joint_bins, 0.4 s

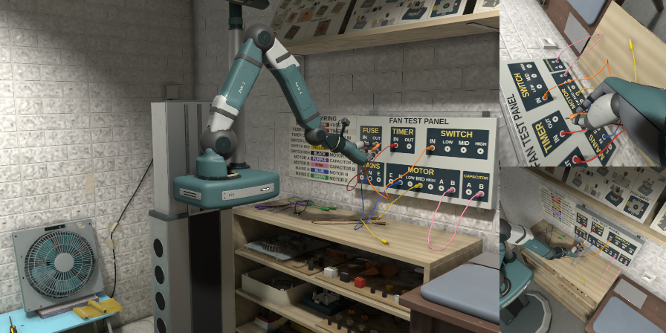R joints -68 17 135 -40 151, 269 522 303, 9 98 18, 46 12 -88, 1, tips 14 35 125, 16 56 127, 6 45 64. Torso joints 660. Base. Camera 1165 -829 457, -75 65 -14, 65 76 -1

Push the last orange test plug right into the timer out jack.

132 126 105 154 126 0 128 128 128 128 128 128 128 128 128 128 128 128 128
